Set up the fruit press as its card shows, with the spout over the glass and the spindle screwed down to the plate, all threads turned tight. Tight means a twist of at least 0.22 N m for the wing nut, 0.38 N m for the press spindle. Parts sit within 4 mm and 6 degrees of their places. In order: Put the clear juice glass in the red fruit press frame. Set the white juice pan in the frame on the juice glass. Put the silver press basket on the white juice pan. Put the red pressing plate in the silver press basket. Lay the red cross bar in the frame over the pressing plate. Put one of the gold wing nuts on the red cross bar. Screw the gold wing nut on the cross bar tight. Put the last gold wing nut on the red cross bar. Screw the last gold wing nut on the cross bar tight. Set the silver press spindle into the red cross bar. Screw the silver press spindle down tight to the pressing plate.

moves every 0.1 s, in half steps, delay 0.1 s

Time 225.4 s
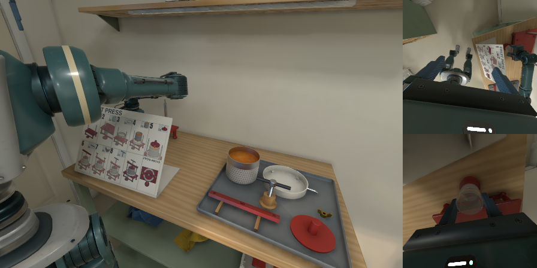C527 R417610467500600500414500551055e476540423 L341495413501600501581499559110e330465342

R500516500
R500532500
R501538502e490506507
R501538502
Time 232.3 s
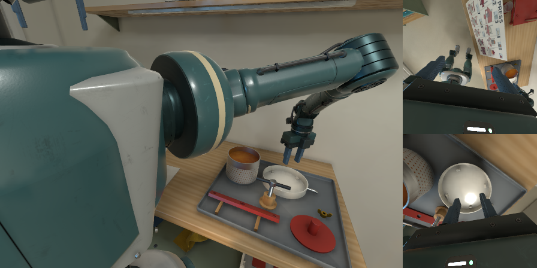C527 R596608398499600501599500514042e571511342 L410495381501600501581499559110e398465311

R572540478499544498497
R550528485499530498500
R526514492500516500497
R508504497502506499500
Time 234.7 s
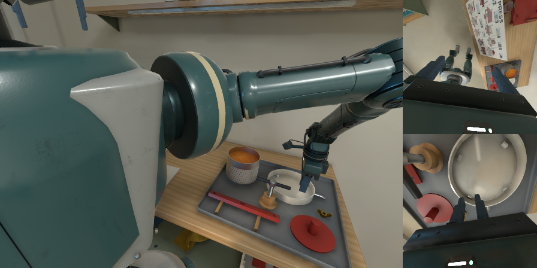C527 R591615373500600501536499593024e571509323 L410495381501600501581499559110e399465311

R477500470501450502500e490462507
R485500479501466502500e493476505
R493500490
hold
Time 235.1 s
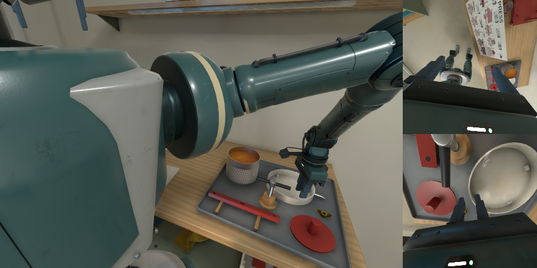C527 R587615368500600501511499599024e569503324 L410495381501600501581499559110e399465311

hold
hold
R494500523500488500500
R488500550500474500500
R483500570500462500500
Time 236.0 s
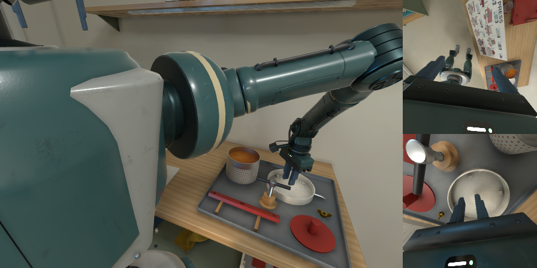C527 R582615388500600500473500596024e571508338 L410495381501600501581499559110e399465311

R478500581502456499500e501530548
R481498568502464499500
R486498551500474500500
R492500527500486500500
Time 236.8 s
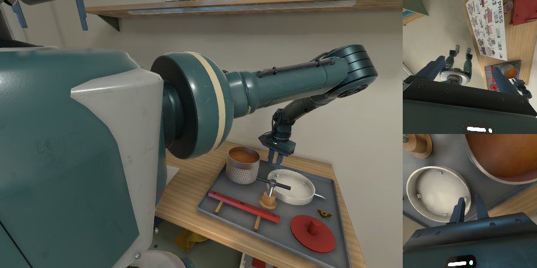C527 R577615406500600500443500582024e571514348 L410495381501600501581499559110e399465311

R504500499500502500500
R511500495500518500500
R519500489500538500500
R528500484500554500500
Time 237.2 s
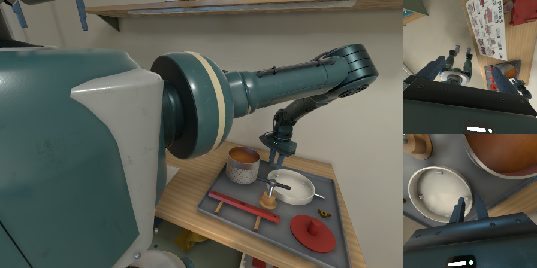C527 R579615405500600500455500589024e571513348 L410495381501600501581499559110e399465311

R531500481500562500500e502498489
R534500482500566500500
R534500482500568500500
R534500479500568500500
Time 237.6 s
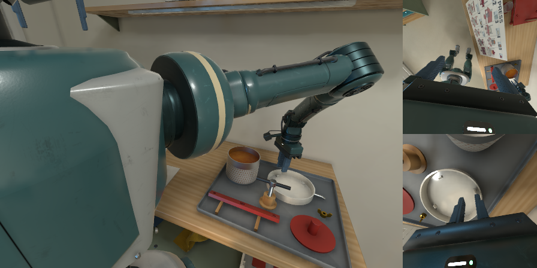C527 R586615401500600500501500600024e571513346 L410495381501600501581499559110e399465311

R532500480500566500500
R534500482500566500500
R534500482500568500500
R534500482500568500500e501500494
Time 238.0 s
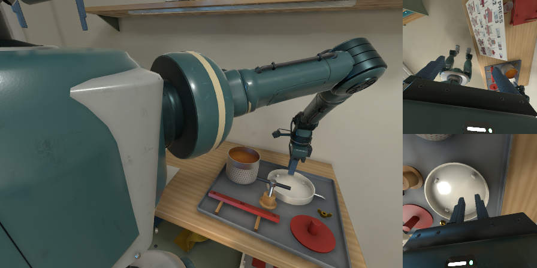C527 R593615397500600501548499588024e571511345 L410495381501600501581499559110e399465311

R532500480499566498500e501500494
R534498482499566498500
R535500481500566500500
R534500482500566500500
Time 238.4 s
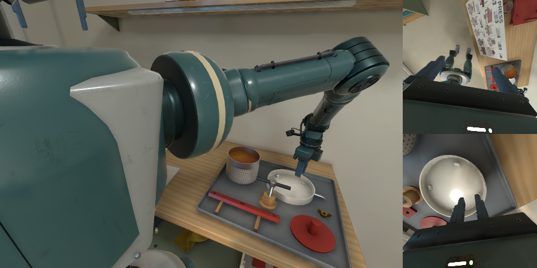C527 R600615393500600501584500554024e571511345 L410495381501600501581499559110e399465311

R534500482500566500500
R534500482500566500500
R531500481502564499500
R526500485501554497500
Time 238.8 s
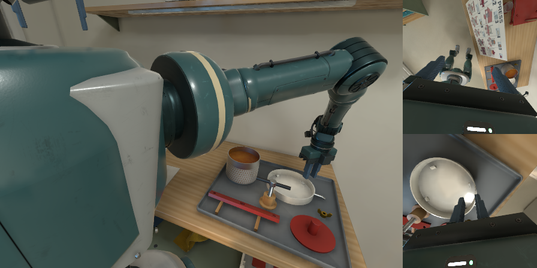C527 R607615389500600502600500509024e571511346 L410495381501600501581499559110e399465311

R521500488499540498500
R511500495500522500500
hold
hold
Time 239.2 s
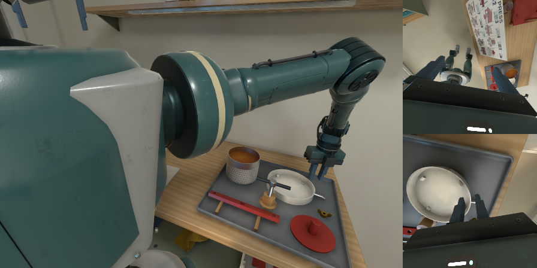C527 R610615388500600502599500489024e570511346 L410495381501600501581499559110e399465311

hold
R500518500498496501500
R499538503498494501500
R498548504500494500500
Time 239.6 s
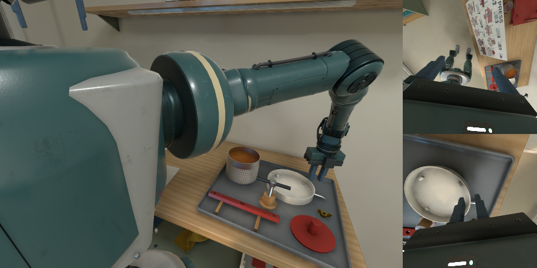C527 R610619388500600501600500491024e571514348 L409495381501600501581499559110e399465311

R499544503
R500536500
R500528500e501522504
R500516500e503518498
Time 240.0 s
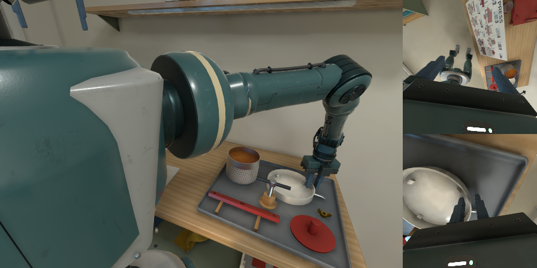C527 R610627388500600501600500493024e571520350 L410495381501600501581499559110e399465311

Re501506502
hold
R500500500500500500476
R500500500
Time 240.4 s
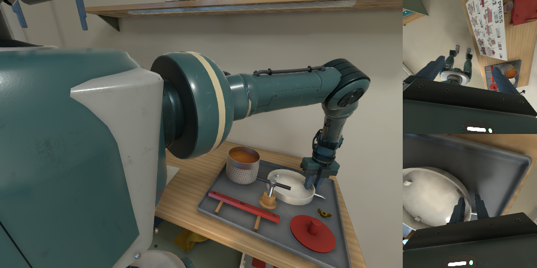C527 R610627388500600501600500492021e571521350 L409495381501600501581499559110e399465311

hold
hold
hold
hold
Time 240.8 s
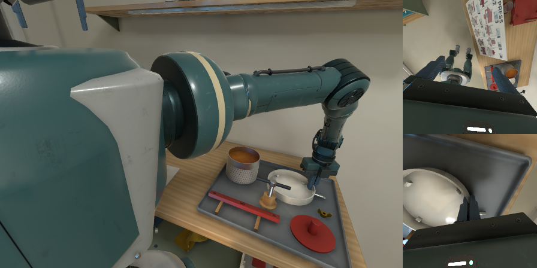C527 R610627388500600501600500492002e571521350 L410495381501600501581499559110e399465311

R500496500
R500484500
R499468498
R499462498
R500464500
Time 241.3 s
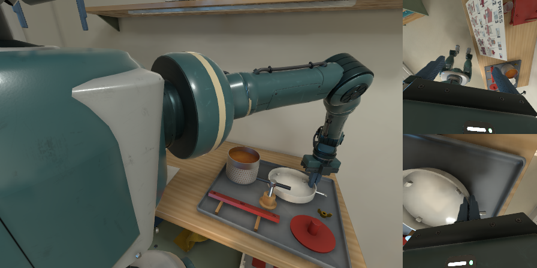C527 R610622388501600501600499493002e571516349 L410495381500600501581499559110e399465311

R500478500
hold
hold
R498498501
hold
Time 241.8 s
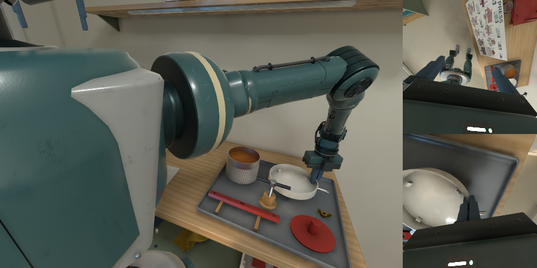C527 R610620388501600501600499493002e571515348 L410495381500600501581499559110e399465311

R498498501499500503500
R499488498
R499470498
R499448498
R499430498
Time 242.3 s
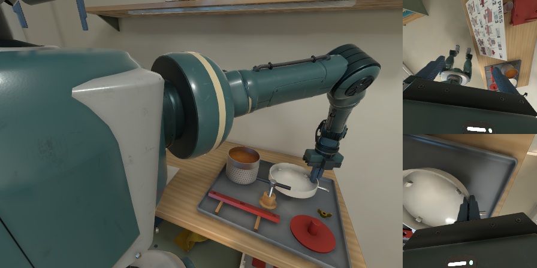C527 R610616388500600501600500493002e570511347 L410495381500600501581499559110e399465311

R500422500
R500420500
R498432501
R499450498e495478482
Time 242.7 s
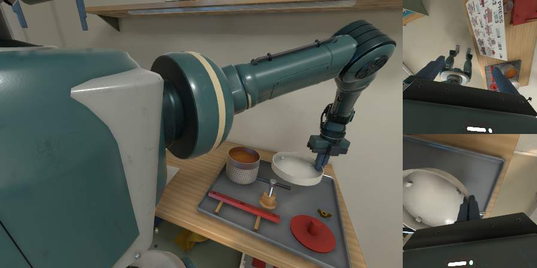C527 R610600388501600501600499493002e568501342 L410495381500600501581499559110e399465311

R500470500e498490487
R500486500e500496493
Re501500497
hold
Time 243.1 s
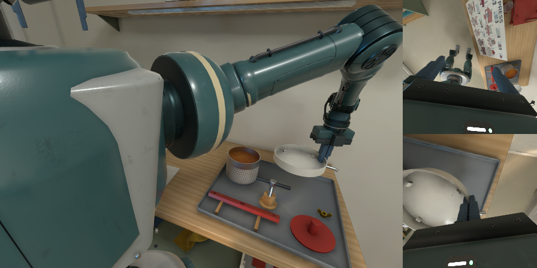C527 R610595388501600501600500493002e568500341 L410495381500600501581499559110e399465311

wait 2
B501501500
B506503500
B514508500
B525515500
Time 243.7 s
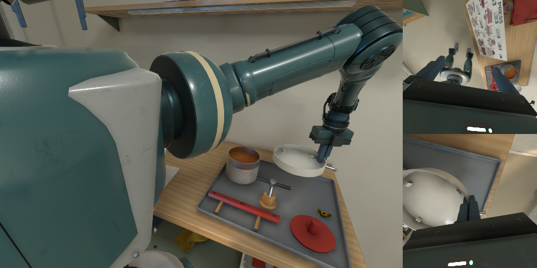C527 R608595389500600501600500493002e565500342 L408495382500600501581499559110e396465312

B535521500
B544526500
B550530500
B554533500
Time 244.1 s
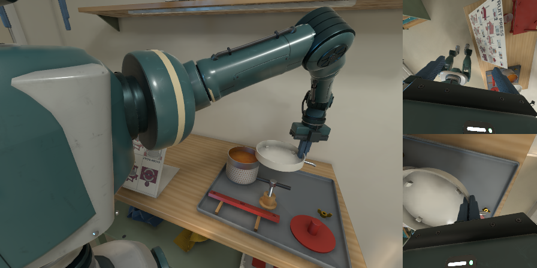C527 R589595397500600501600500493002e547500350 L388495391500600501581499559110e377465320

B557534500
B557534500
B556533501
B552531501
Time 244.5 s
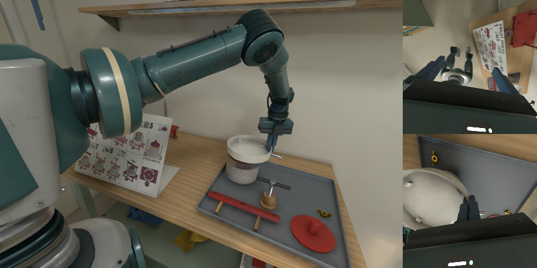C527 R563595409501600501600499493002e521500361 L362495402501600501581499559110e351465331

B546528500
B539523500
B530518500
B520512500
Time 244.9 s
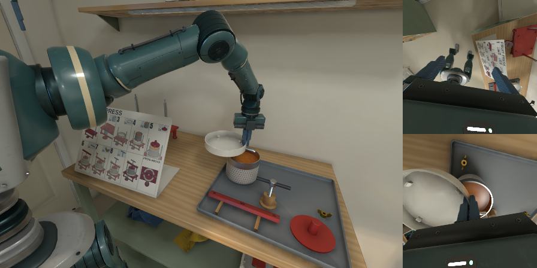C527 R544594417501600501600499493002e502500369 L343495410501600501581499559110e333465339

B510506500
hold
hold
hold
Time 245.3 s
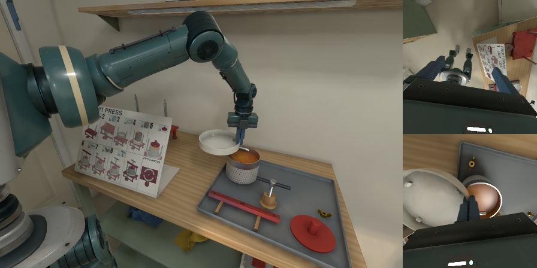C527 R542595418501600501600500493002e499500370 L341495411501600501581499559110e330465340

hold
hold
hold
hold
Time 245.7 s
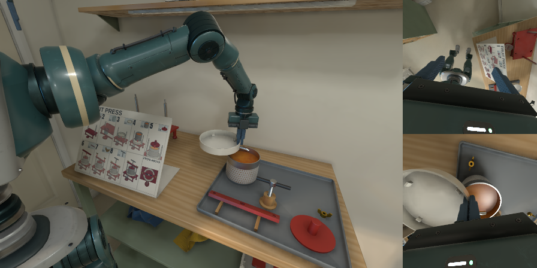C527 R541595418501600501600500493002e499500370 L341495411501600501581499559110e330465340

R481484508501508502500
R457468519501518502500
R434452531498526501500
R419442538498534501500
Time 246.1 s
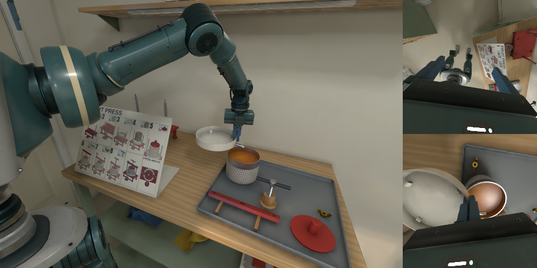C527 R534589422501600501598499482002e496493371 L341495411500600501581499559110e330465340

R411436544499538503500
R408434543501538502500
R407432544501538502500
R407432544499538503500
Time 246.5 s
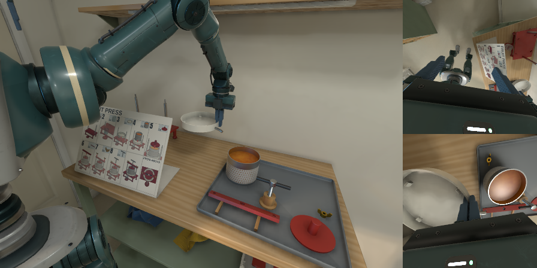C527 R514576431501600501590499456002e487479375 L341495411500600501581499559110e330465340

R407434544501540504500
R407436544502540503500
R407436544501538502500e461466510
R403440546501538502500e484486501
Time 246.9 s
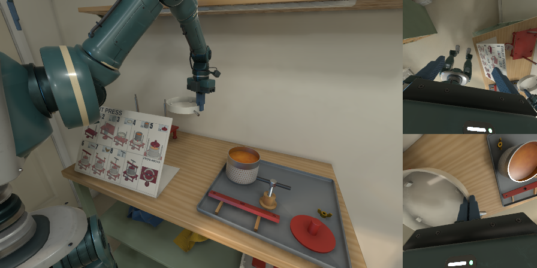C527 R494562441501600501574500432002e476469379 L341495411500600501581499559110e330465340

R400454549501542502500e504504502
R397468551501544502500e513516515
R392482554501546502500e517526532
R389492554502546503500e519534545
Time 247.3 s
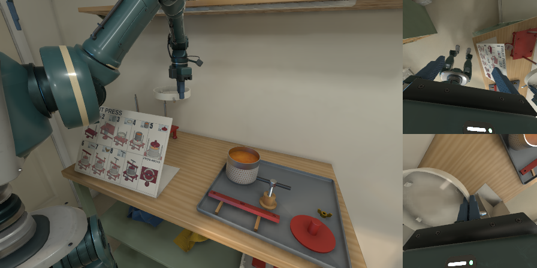C527 R472555451501600500549499413002e477471383 L341495411500600501581499559110e330465340

R389494554502546503500e509534556
R391494553504546502500e481516564
R391494553503546501500e464510568
R391496553501546502500e454506570
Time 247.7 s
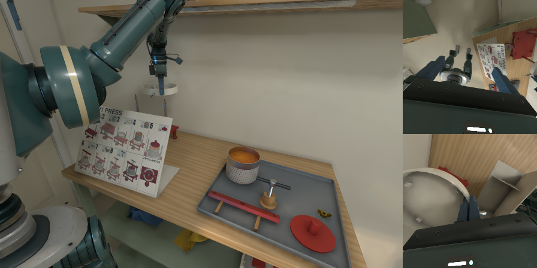C527 R448555462501600499517499401002e474476396 L341495411500600501581499559110e330465340

R394506550502544503500e442504568
R405524545504540502500e449512564
R440562529504526502500e471528556
R474598515504512502500e487536548
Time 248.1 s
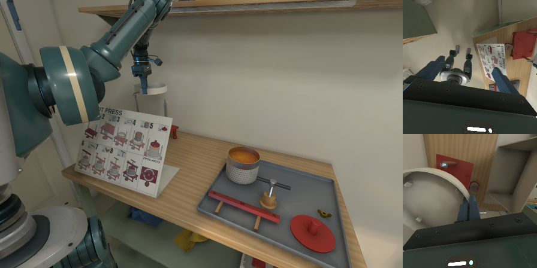C527 R429562471500600499490499400002e464479410 L341495411500600501581499559110e330465340

R493618505e487540545
R495618503503502501500e484542545
R494614502503502501500e480546545
R497604502503502501500e478544542
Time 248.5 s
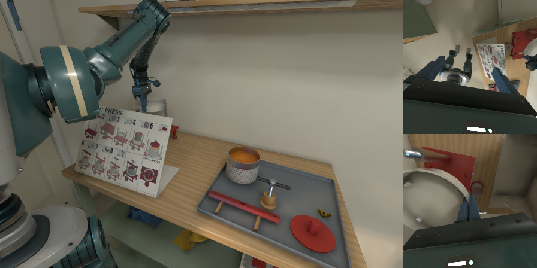C527 R428587472499600499488499401002e461488420 L341495411500600501581499559110e330465340

R497580502503502501500e481536532
R499554503e486526522
R499526503e492512510
R500506500e497502502
